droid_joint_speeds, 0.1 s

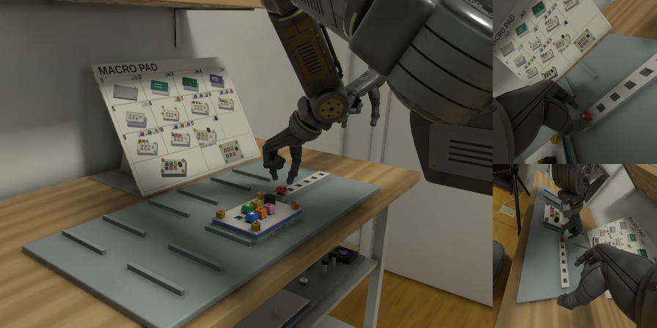R joints 123 96 -121 135 100 -58 -18, 362 -271 154, 0 0 -100, 57 82 0, 40, tips 12 3 104, 12 75 105, 5 37 62, -8 34 55, -18 32 50. L joints 120 -12 -133 110 65 -55 132, 432 -78 59, 0 0 -100, -100 1 0, 12, tips 12 -22 105, 13 -57 105, 6 -37 62, -8 -34 55, -18 -33 50. Torso joints 671. Base. Camera -41 673 361, 58 -76 -30, -79 -61 3

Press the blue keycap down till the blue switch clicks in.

[0.01, -0.01, 0.01, 0.00, 0.01, -0.01, 0.01, 0.50, 0.000, 0.000, 0.000, 0.000, 0.000, 0.000, 0.000, 0.000, 0.000, 0.000, 0.000, 0.000, 0.000, 0.000, 0.000, -0.32, 0.13, 0.04, -0.06, -0.24, -0.21, -0.05, 0.85, 0.000, 0.000, 0.000, 0.000, 0.000, 0.000, 0.000, 0.000, 0.000, 0.000, 0.000, 0.000, 0.000, 0.000, 0.000, -0.004, 0.000, 0.000, 0.00]
